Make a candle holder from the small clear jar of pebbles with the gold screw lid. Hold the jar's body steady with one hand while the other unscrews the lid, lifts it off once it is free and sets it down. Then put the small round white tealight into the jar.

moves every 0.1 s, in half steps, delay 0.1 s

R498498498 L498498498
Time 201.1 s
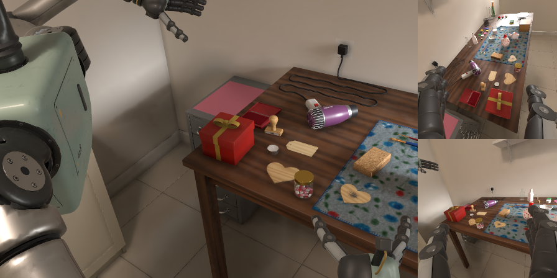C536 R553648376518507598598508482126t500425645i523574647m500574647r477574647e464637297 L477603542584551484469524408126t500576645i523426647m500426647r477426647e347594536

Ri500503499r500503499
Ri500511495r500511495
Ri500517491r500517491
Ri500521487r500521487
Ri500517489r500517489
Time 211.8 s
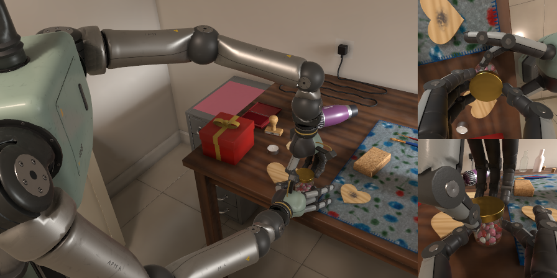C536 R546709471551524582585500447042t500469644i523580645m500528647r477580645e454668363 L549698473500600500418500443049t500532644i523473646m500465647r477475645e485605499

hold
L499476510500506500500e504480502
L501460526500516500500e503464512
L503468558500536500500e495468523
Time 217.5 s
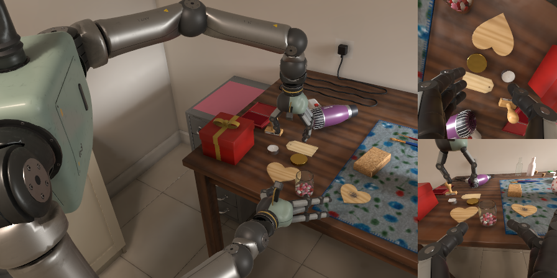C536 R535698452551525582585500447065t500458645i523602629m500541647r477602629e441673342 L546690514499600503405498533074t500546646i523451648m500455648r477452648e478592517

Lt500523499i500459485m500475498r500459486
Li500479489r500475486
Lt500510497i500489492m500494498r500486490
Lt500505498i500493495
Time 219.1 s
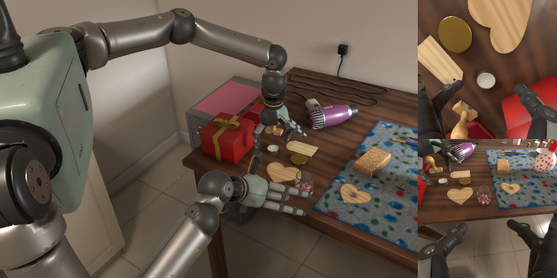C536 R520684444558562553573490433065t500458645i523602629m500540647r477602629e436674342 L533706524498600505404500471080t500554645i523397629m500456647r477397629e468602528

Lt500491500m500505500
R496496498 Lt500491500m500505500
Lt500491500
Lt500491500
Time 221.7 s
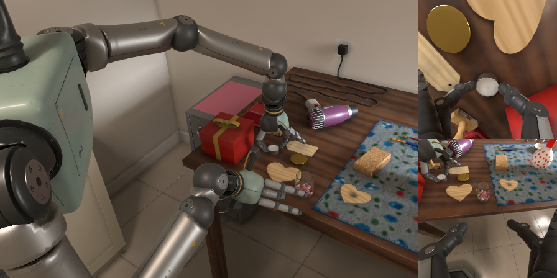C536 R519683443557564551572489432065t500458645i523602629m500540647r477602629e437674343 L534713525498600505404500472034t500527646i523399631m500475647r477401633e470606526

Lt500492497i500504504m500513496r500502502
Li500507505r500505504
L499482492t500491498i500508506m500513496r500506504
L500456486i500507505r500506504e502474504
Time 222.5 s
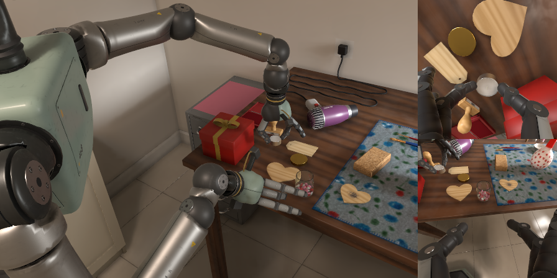C536 R519683443557564551572489432065t500458645i523602629m500540647r477602629e437674343 L535697520499600505404500472033t500526645i523413641m500476646r477413641e469598528

R500500498 L520464417500530500500i500506503r500504502e534470462
L520486417500534500500r500505502e535492457
L521496421500534500500i500503501e535500454
L519502425500534500500i500503501r500504502e534498450
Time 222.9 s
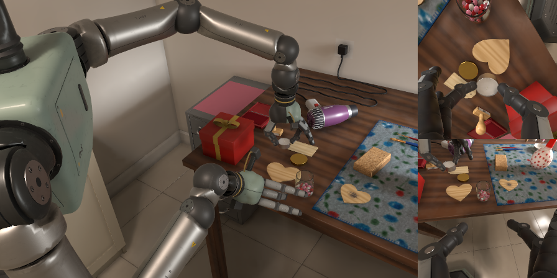C536 R519683443557564551572490432065t500458645i523602629m500540647r477602629e437674343 L541691501500600505400500498033t500526645i523420644m500476646r477420644e476592519

L517502427500530500500
L518500431500526500500
L515500440500522500500
L512500448500516500500
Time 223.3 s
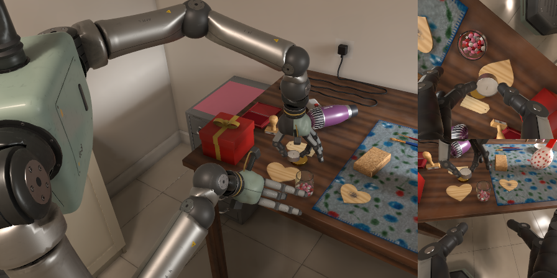C536 R519683443557564551572489432065t500458645i523602629m500540647r477602629e437674343 L545692487501600505401500517033t500526645i523422645m500476646r477421645e481591512

L508498465500510498500
L502498484
hold
hold
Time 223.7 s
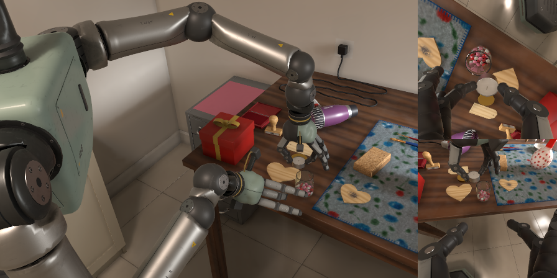C536 R519683443557564551572489432065t500458645i523602629m500540647r477602629e437674343 L547692481502600505403501523033t500526645i523422645m500476646r477421645e484592506

hold
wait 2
L496498500
hold
hold
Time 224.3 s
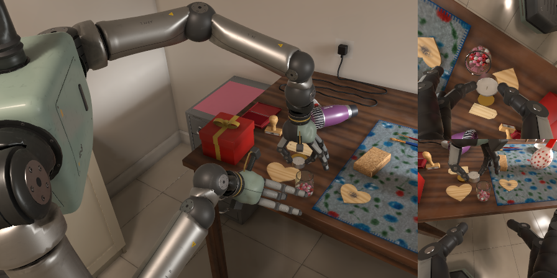C536 R519683443557564551572489432065t500458645i523602629m500540647r477602629e437674343 L546692482502600505403501523033t500526645i523422645m500476646r477421645e483592507

hold
L504498485
L511500471
L514502462
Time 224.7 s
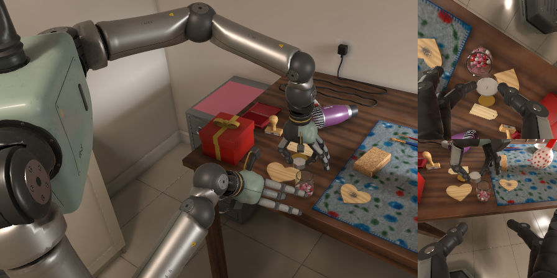C536 R519683443557564551572489432065t500458645i523602629m500540647r477602629e437674343 L547692480502600505403501523033t500526645i523422645m500476646r477421645e484592506

L512506464
L507512475
L501520490
L498520498
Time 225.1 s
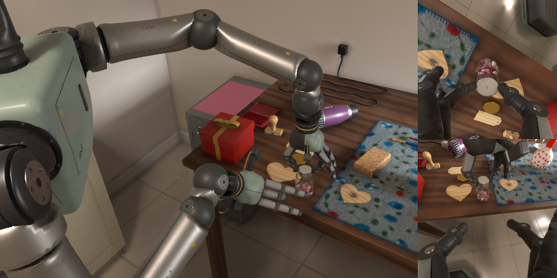C536 R519683443557564551572490432065t500458645i523602629m500540647r477602629e437674343 L550695474502600505403501523033t500526645i523422645m500476646r477421645e487594499

L498514500
hold
L498500498
hold
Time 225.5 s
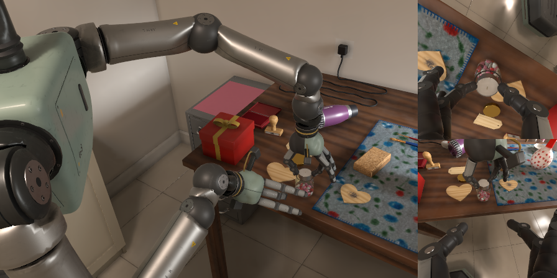C536 R519683443557564551572489432065t500458645i523602629m500540647r477602629e437674343 L550697474502600505403501523033t500526645i523422645m500476646r477421645e487596498

hold
hold
Lt500493499m500509498r500501500
Lt500498499m500503499r500501500
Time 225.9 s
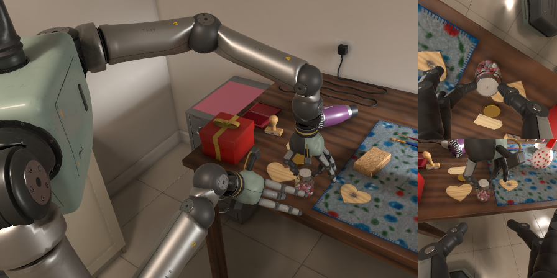C536 R519683443557564551572489432065t500458645i523602629m500540647r477602629e437674343 L550697474502600505403501523033t500526645i523422645m500476646r477422645e487596498

Lt500501500m500499500r500499500
Lr500499500
Lm500499500
Lt500501500m500499500
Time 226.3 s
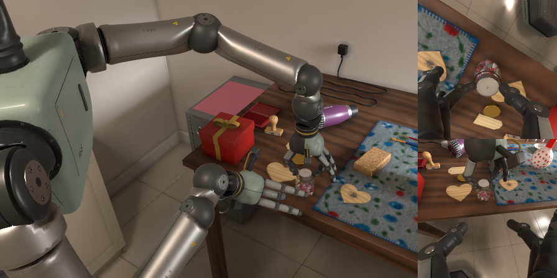C536 R519683443557564551572490432065t500458645i523602629m500540647r477602629e437674343 L550697474502600505403501523036t500528645i523422645m500475646r477421645e487596498

Lt500503500m500497501
Lt500506500i500492496m500493501r500492496
Lt500506500i500486492m500491501r500486492
Lt500504500i500486492m500491501r500486492
Li500487492m500497500r500488492
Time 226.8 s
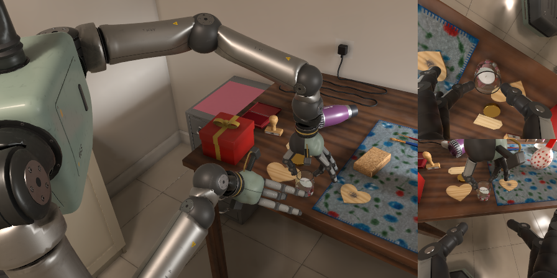C536 R519683443557564551572490432065t500458645i523602629m500540647r477602629e437674343 L550697474502600505403501523045t500532645i523416642m500470646r477415642e487596498

Li500490493m500501500r500491493
L496492498i500492494r500492493
L494468499i500493494r500493494
L488444503500500496500i500495496r500493494
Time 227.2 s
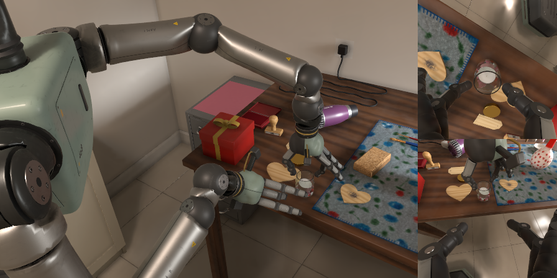C536 R519683443557564551572490432065t500458645i523602629m500540647r477602629e437674343 L550697474502600505403501523049t500534645i523403633m500467647r477403634e487596498

L473442509500500486500r500496496
L457450513499502476500r500498498e456482600
Re506498497 L450456516498502470500
L448460518498502466500
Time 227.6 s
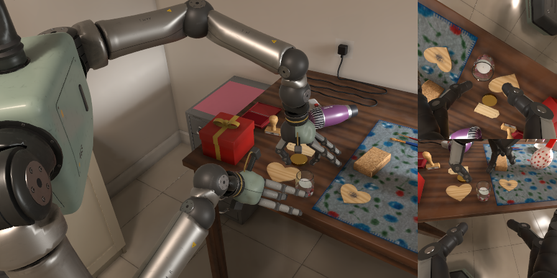C536 R519683443557564551572490432065t500458645i523602629m500540647r477602629e437675343 L545686475512599505403511523049t500534645i523398629m500468647r477398630e481590512

L449466512498502468500
L451472510499502472500
L459472509499502478500
L463476509498502484500
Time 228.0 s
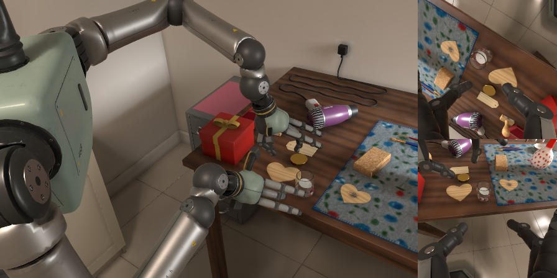C536 R519683443557564551572489432065t500458645i523602629m500540647r477602629e437674342 L535678479536593504409534524049t500534645i523398629m500468647r477398629e467588531

L474484505499500490500
L490492501
hold
hold
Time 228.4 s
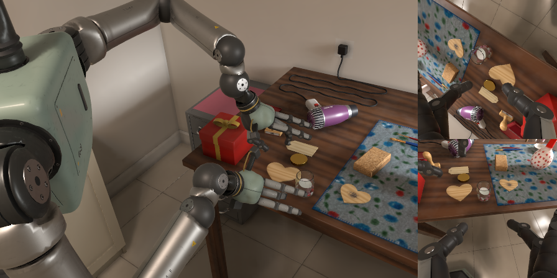C536 R519683443557564551572489432065t500458645i523602629m500540647r477602629e437674342 L530675480544590503412542524049t500534645i523398629m500468647r477398629e461588537

hold
hold
hold
hold
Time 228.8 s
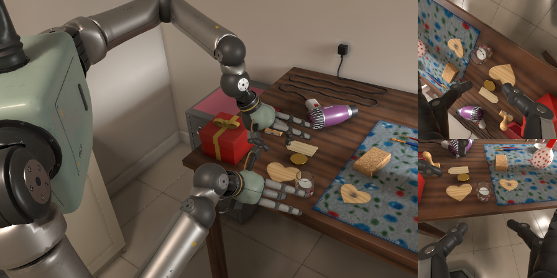C536 R519683443557564551572489432065t500458645i523602629m500540647r477602629e437674342 L530675480543590503412541524049t500534645i523398629m500468647r477398629e461588537

L498498498
hold
hold
hold
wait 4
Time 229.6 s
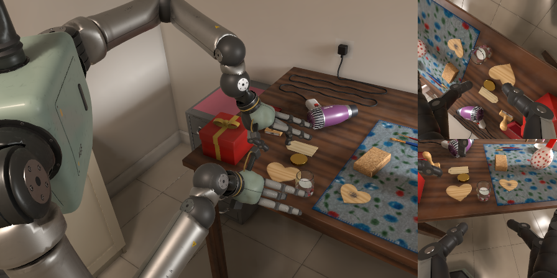C536 R519683443557564551572489432065t500458645i523602629m500540647r477602629e437674342 L530675480543590503412541524049t500534645i523398629m500468647r477398629e461588537

hold
hold
hold
hold
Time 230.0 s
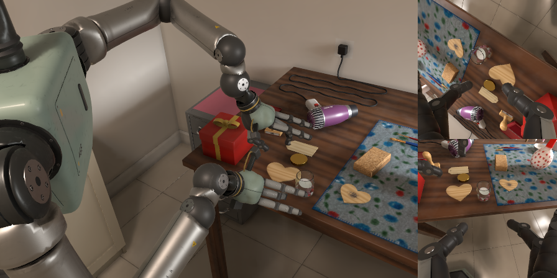C536 R519683443557564551572489432065t500458645i523602629m500540647r477602629e437674342 L530675480543590503412541524049t500534645i523398629m500468647r477398629e461588537

done
